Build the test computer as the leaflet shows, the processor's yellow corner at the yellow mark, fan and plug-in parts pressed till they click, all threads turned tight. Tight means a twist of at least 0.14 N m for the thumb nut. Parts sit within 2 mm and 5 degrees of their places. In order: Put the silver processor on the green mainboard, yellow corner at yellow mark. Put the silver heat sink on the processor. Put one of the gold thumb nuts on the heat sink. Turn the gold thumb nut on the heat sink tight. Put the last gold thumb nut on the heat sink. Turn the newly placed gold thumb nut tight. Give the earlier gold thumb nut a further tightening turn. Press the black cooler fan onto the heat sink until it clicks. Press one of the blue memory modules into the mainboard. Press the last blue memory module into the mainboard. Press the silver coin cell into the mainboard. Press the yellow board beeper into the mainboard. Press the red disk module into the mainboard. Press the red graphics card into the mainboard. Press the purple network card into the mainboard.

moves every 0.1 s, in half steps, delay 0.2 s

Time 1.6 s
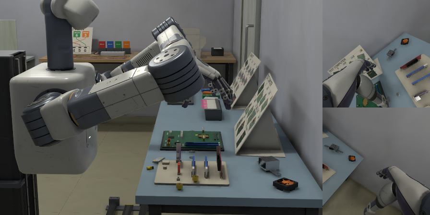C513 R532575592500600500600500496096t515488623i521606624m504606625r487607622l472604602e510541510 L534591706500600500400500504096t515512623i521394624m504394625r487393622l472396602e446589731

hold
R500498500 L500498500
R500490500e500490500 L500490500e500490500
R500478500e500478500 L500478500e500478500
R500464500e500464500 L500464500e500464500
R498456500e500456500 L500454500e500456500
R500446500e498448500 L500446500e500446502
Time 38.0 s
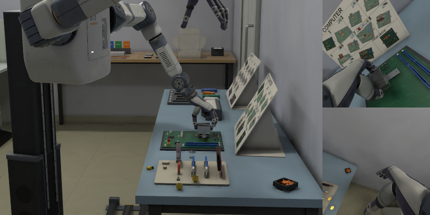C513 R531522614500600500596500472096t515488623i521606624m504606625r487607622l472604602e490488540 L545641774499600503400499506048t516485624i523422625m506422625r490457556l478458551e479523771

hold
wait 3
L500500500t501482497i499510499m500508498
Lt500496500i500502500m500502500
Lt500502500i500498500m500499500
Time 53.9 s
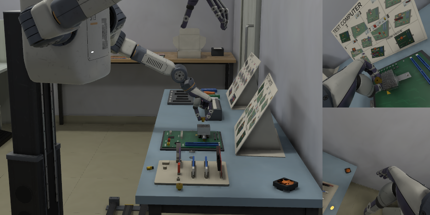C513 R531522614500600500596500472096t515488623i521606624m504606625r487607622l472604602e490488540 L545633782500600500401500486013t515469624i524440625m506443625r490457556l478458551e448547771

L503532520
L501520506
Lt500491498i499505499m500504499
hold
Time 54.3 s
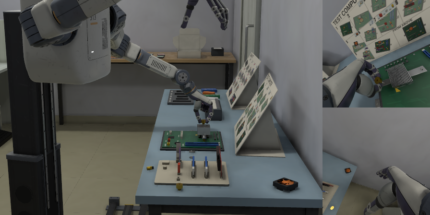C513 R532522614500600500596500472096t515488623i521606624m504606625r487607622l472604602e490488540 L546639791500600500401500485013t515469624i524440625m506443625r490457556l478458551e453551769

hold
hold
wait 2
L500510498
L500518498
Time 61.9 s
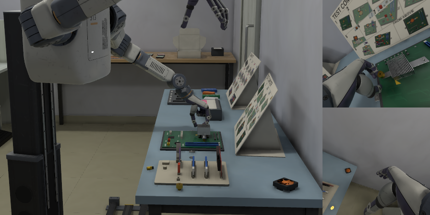C513 R532522614500600500596500473096t515488623i521606624m504606625r487607622l472604602e490488540 L542644793500600501401501484026t514472624i523428626m506434625r490460566l479461560e453550770

L532502480i500505499m501507499e519522491
L535500505i500501500m500506499
L528500529m500501500
L511502555
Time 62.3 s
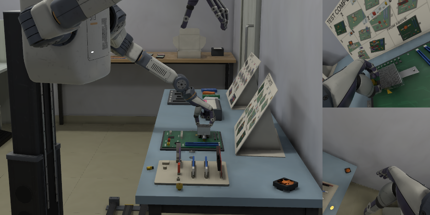C513 R531522613500600500596500472096t515488623i521606624m504606625r487607622l472604602e490488540 L547644785500600501401500484023t515472625i524435625m507433625r490460566l479461560e456550770

L490500558
L472500544
L466500521t490491498
L462504499t497496499
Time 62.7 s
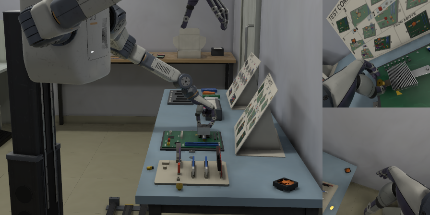C513 R531522613500600500596500472096t515488623i521606624m504606625r487607622l472604602e490488540 L548644793500600500401500484030t519479626i524434625m506434625r490460566l479461560e459553769

L472500475t500499500
L491498445t501501500
L509500434e514468512
L524502450i500509498
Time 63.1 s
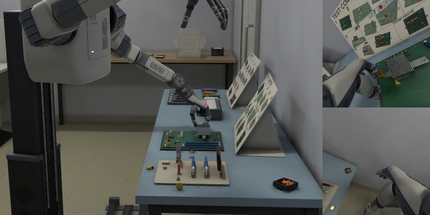C513 R532522614500600500596500473096t515488623i521606624m504606625r487607622l472604602e490488540 L542644793500600501401501484026t514472624i523428626m506434625r490460566l479461560e453551769

L529502478
L535500503i500501500m500506498
L528500529i500499500m500501499
L511500555
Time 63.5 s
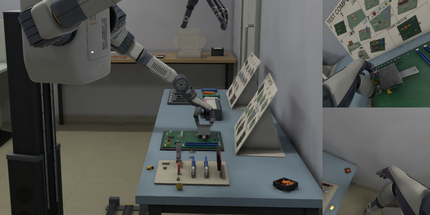C513 R531522613500600500596500472096t515488623i521606624m504606625r487607622l472604602e490488540 L547644785500600500401500484024t515473624i523435625m506433625r490460566l479461560e457548771

L490500558i500499500
L474500544t493496500
L466500519t491491499m500500501
L462502499t498496499
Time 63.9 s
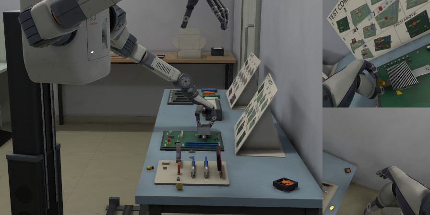C513 R531522613500600500596500472096t515488623i521606624m504606625r487607622l472604602e490488540 L548644793500600500401500484030t518478625i523434625m506434625r490460566l479461560e459551769

L472500473t500499499
L490500443t501501500
L511502434e509478507
L522502453i501509499e512504498
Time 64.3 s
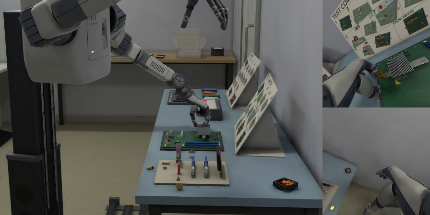C513 R531522614500600500596500473096t515488623i521606624m504606625r487607622l472604602e490488540 L542644793500600501401501484026t514472624i523428626m506434626r490460566l479461560e454549770

L523502477i500505500m501506498e511518494
L515498494i500501500m500506498
Lm500501499
hold
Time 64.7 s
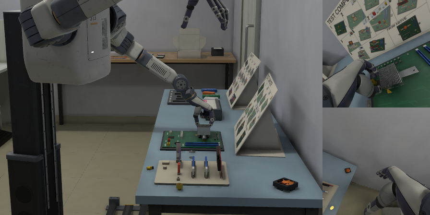C513 R531522613500600500596500472096t515488623i521606624m504606625r487607622l472604602e490488540 L546644785500600500401500484024t515473624i524435625m507433626r490460566l479461560e456548771

hold
L515500506
L524500517
L519500540
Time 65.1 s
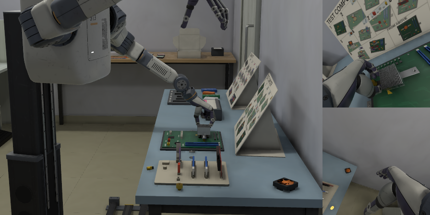C513 R532522614500600500596500472096t515488623i521606624m504606625r487607622l472604602e490488540 L547644785500600500401500484024t515473624i524434625m506434625r490460566l479461560e457548771

L500500559
L479500551
L466502535t491494499
L463502509t493491498
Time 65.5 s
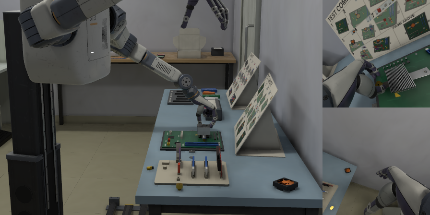C513 R531522613500600500596500472096t515488623i521606624m504606625r487607622l472604602e490488540 L549644792499600500401499484031t523480625i524434625m506434625r490460566l479461560e460551769

L464502491t499497499
L480500458t500499500
L499500436t501501501e501470510
L518502439e508494501
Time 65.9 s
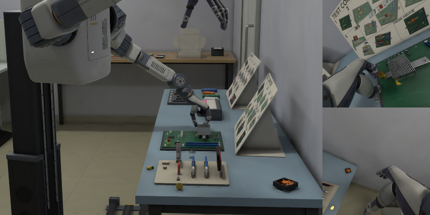C513 R532522614500600500596500473096t515488623i521606624m504606625r487607622l472604602e490488540 L542644794500600501401500484024t514471624i524431626m506434625r490460566l479461560e454550770

L527502464i500508499e515514494
L533502493i500502500m500507499e525518493
L534500516m500503500
L520502542i500499500m500501500
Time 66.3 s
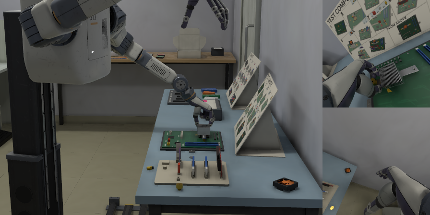C513 R531522614500600500596500472096t515488623i521606624m504606625r487607622l472604602e490488540 L546644785500600500401500484024t514472625i524434625m506433625r490460566l479461560e456549770

L502502558m500499500
L479500551
L466500535t491494498
L463500509t493491498
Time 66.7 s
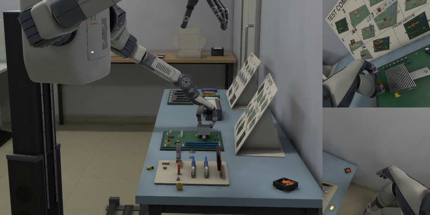C513 R531522613500600500596500472096t515488623i521606624m504606625r487607622l472604602e490488540 L549644792499600500401499484031t524480626i524434625m506434625r490460566l479461560e460552769

L464502489t498498499
L483500460t500501500
L500500439e510460515
L515502458i500507499e528470510
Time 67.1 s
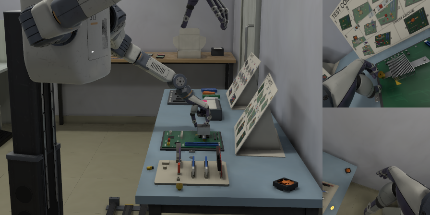C513 R532522614500600500596500473096t515488623i521606624m504606625r487607622l472604602e490488540 L542644794500600501401500484025t514471624i524430626m506434625r490460566l479461560e454551770

L520502497i500508498e528496500
L514500516i500502500m501506499e518510496
L508500513m500504499e508508497
Lm500501500e502502500
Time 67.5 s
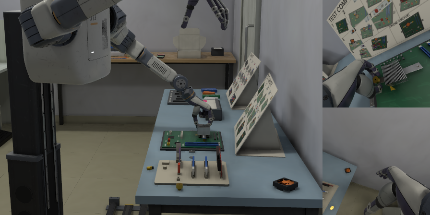C513 R532522614500600500596500472096t515488623i521606624m504606625r487607622l472604602e490488540 L545644789500600501401500484024t515473624i524435625m506432625r490460566l479461560e457546771

Li500499500
Lm500499500
L499484496t500506500i500493500m500493500
L499462490i500494500e487472510
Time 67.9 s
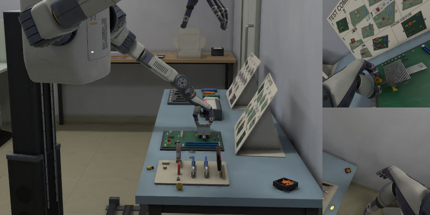C513 R531522614500600500596500472096t515488623i521606624m504606625r487607622l472604602e490488540 L546644790500600500401500484024t515473624i524434626m506434625r490460566l479461560e458547771

L495448466498502500500m500495500e463480507
L487454433498504500500e435516495
L479466406500504500500e421544482
L478478394502504500500e430552475
